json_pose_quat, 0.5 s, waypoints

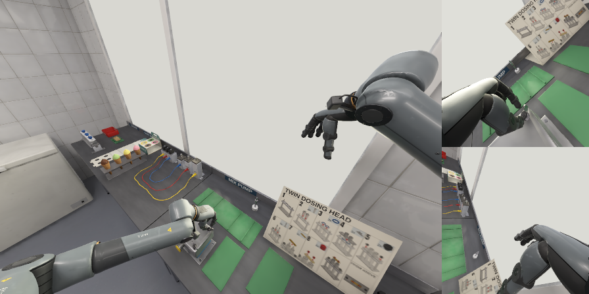R 530 -276 598, 0 0 -100, 100 0 0, 96, tips 17 -13 122, 29 106 123, 6 107 125, -18 107 121. L 510 76 153, -1 0 -100, -70 72 1, 6, tips 17 -30 123, 25 -62 124, 6 -44 75, -13 -40 66. Base. Camera 139 3 835, 83 3 -55, 4 -100 0
{"right": {"position": [0.530, -0.276, 0.598], "rotation": [0.000, -0.707, -0.707, 0.000], "gripper": 0.096, "thumb": [0.017, -0.013, 0.122], "index": [0.029, 0.106, 0.123], "middle": [0.006, 0.107, 0.125], "ring": [-0.018, 0.107, 0.121]}, "left": {"position": [0.510, 0.076, 0.153], "rotation": [0.002, 0.377, -0.926, -0.003], "gripper": 0.006, "thumb": [0.017, -0.030, 0.123], "index": [0.025, -0.062, 0.124], "middle": [0.006, -0.044, 0.075], "ring": [-0.013, -0.040, 0.066]}, "base": [0.000, 0.000, 0.000]}

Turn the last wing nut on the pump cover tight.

{"right": {"position": [0.530, -0.275, 0.598]}, "left": {"position": [0.509, 0.074, 0.135], "rotation": [0.003, 0.228, -0.974, -0.004], "gripper": 0.000, "thumb": [0.018, -0.039, 0.121], "index": [0.025, -0.054, 0.122], "middle": [0.006, -0.044, 0.072], "ring": [-0.013, -0.040, 0.064]}}
